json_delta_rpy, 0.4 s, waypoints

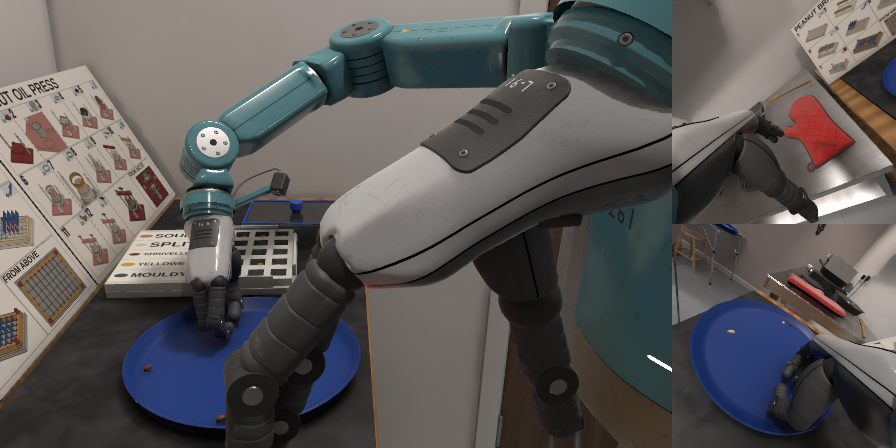R 506 -224 17, -15 7 -99, 31 95 2, 4, tips 18 33 106, 18 60 108, 7 44 74. L 446 244 237, 0 0 -100, -100 0 0, 96, tips 15 12 123, 21 -106 124, 4 -106 125. Base. Camera 517 422 391, -20 -92 -35, -98 21 0

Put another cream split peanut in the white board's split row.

{"right": {"position": {"x": 0.3, "y": 0.3, "z": -8.8}, "rotation": {"roll": 0.0, "pitch": -0.1, "yaw": 0.5}, "thumb": {"thumb_x": 0.0, "thumb_y": -0.1, "thumb_z": 0.0}, "index": {"index_x": 0.0, "index_y": -0.5, "index_z": -0.1}, "middle": {"middle_x": 0.0, "middle_y": 0.1, "middle_z": 0.2}}, "left": {"position": {"x": 0.1, "y": 0.0, "z": 0.0}}, "base": {"forward": -0.2, "left": -0.1, "turn_left": 0.0}}
